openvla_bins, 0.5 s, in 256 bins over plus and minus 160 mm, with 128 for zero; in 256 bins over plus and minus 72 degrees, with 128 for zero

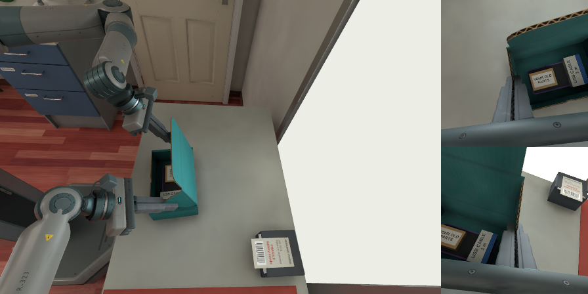R -140 167 576, 72 19 67, 31 78 -55, 2. L -180 -32 678, 35 48 80, 2 85 -52, 2. Base. Camera 713, 8 -55 -83

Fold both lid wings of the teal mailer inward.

115 138 145 136 159 117 1 111 145 144 130 152 105 0 128 128 128
